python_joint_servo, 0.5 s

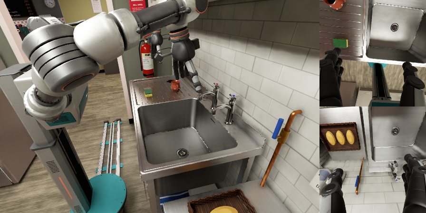R joints 140 46 -125 77 -65 90 114, 596 -346 669, 24 -1 -97, 0 100 -1, 126, tips 0 -75 145, 23 74 147, 0 74 147, -23 74 147. L joints 126 25 -113 68 -58 97 -52, 593 159 636, 0 0 -100, 0 -100 0, 126, tips 0 76 145, 23 -74 147, 0 -74 147, -23 -74 147. Torso joints 716. Base. Camera 374 -857 886, 17 85 -51, 97 -24 -6
right.servo_j([2.443, 0.796, -2.173, 1.344, -1.136, 1.563, 1.984])
right.gripper.move(0.126)
right.move_thumb(0.000, -0.075, 0.145)
right.move_index(0.023, 0.074, 0.147)
right.move_middle(0.000, 0.074, 0.147)
right.move_ring(-0.023, 0.074, 0.147)
left.servo_j([2.203, 0.432, -1.977, 1.181, -1.006, 1.690, -0.905])
left.gripper.move(0.126)
left.move_thumb(0.000, 0.076, 0.145)
left.move_index(0.023, -0.074, 0.147)
left.move_middle(0.000, -0.074, 0.147)
left.move_ring(-0.023, -0.074, 0.147)
torso.move(0.716)
base.move(0.000, 0.000, 0.000)

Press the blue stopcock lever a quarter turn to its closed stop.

right.servo_j([2.326, 0.891, -2.121, 1.469, -1.427, 1.162, 2.100])
